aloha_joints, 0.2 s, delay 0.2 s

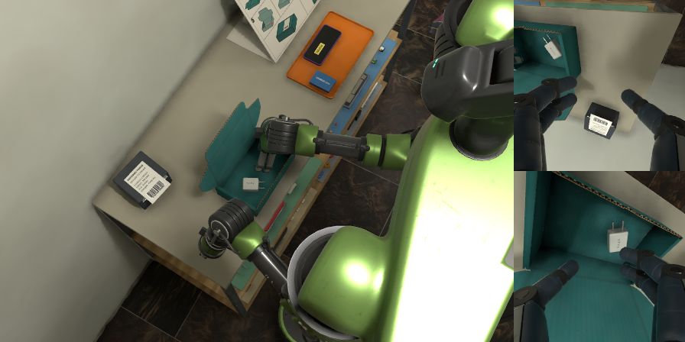R joints -22 -10 101 -31 -73 -88, 445 -107 910, 17 26 -95, -51 85 14, 48, tips 0 -33 145, 12 32 146, -12 32 146. L joints -15 -16 119 -26 -93 -74, 409 148 982, 27 -30 -91, 7 95 -30, 53, tips 0 35 145, 12 -35 146, -12 -34 147. Torso joints 798. Base. Camera 83 360 2325, 23 -28 -93, -84 -54 -5
[-0.266, -0.284, 2.074, -0.447, -1.626, -1.294, 0.42, 0.000, 0.035, 0.145, 0.012, -0.035, 0.146, -0.012, -0.034, 0.147, -0.380, -0.183, 1.768, -0.540, -1.275, -1.536, 0.38, 0.000, -0.033, 0.145, 0.012, 0.032, 0.146, -0.012, 0.032, 0.146, 0.798, 0.000, 0.000, 0.000]

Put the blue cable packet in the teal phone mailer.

[-0.267, -0.284, 2.074, -0.448, -1.627, -1.293, 0.42, 0.000, 0.036, 0.145, 0.012, -0.035, 0.146, -0.012, -0.035, 0.146, 0.060, -0.262, 1.859, -0.333, -1.089, -1.957, 0.40, 0.000, -0.035, 0.145, 0.012, 0.034, 0.146, -0.012, 0.034, 0.146, 0.798, 0.000, 0.000, 0.000]
